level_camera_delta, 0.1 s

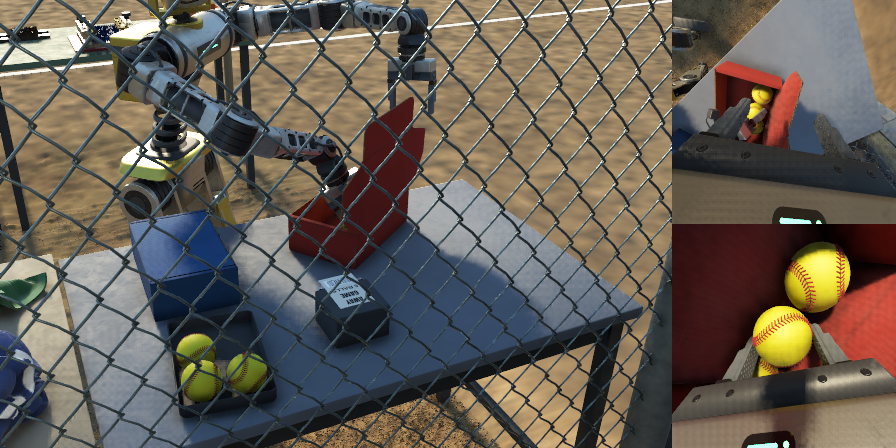R 72 871 1640, 51 85 -9, 82 -46 34, 70. L 193 630 1785, 4 99 -12, 91 -9 -41, 90. Base. Camera 926, 0 47 88, 100 0 0

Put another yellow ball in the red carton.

R507512497499500500515 L500501500 B500500500
